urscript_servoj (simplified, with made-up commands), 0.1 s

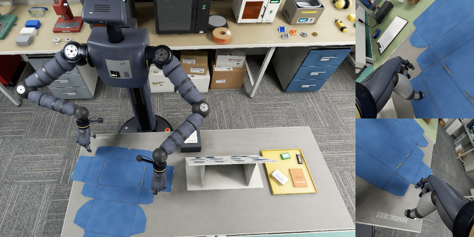R joints 55 56 -94 130 23 -75 88, 386 -187 47, -14 1 -99, 99 -5 -14, 49, tips 15 3 124, 15 90 125, 6 44 75, -10 40 67, -22 39 60. L joints 56 43 -73 86 46 -59 45, 601 229 47, -14 1 -99, -99 6 14, 50, tips 15 -3 124, 15 -91 126, 6 -44 74, -10 -40 66, -21 -39 60. Torso joints 749. Base. Camera 934 361 1186, -56 -4 -83, -7 100 0
right: servoj([0.9521, 0.9820, -1.6441, 2.2624, 0.3989, -1.3134, 1.5433])
right: rq_move(124)
right: set_thumb([0.015, 0.003, 0.124])
right: set_index([0.015, 0.090, 0.125])
right: set_middle([0.006, 0.044, 0.075])
right: set_ring([-0.010, 0.040, 0.067])
right: set_little([-0.022, 0.039, 0.060])
left: servoj([0.9690, 0.7485, -1.2681, 1.5004, 0.7963, -1.0348, 0.7836])
left: rq_move(123)
left: set_thumb([0.015, -0.003, 0.124])
left: set_index([0.015, -0.091, 0.126])
left: set_middle([0.006, -0.044, 0.074])
left: set_ring([-0.010, -0.040, 0.066])
left: set_little([-0.021, -0.039, 0.060])
set_torso([0.749])
set_base([0.000, 0.000, 0.0000])

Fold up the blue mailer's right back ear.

right: servoj([0.9354, 0.9760, -1.6487, 2.2405, 0.3799, -1.2964, 1.5457])
right: set_middle([0.007, 0.044, 0.074])
right: set_ring([-0.010, 0.040, 0.066])
right: set_little([-0.021, 0.039, 0.060])
left: servoj([0.9557, 0.7406, -1.2704, 1.4839, 0.7849, -1.0175, 0.7845])
left: set_thumb([0.015, -0.002, 0.125])
left: set_middle([0.006, -0.043, 0.075])
left: set_ring([-0.010, -0.040, 0.067])
set_base([0.000, 0.000, -0.0001])
